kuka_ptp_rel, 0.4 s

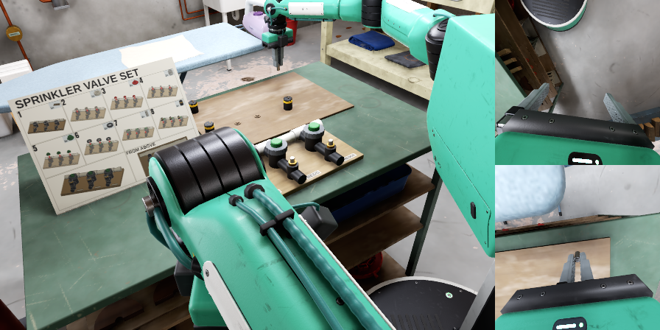R joints 72 84 -76 51 -88 85 23, 430 -868 72, 1 0 -100, -84 -55 -1, 11. L joints 104 59 -87 115 103 -101 58, 500 284 240, 0 0 -100, 0 100 0, 110. Torso joints 513. Base. Camera 446 501 629, 8 -79 -61, -100 -4 -8

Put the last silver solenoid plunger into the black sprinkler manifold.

R: PTP_REL {A1 1.38, A2 5.14, A3 2.65, A4 18.42, A5 -1.24, A6 4.12, A7 13.53}
R: GRIP(6.8)
L: PTP_REL {A1 -0.01, A2 -0.08, A3 -0.01, A4 -0.07, A5 -0.01, A6 -0.01, A7 0.01}
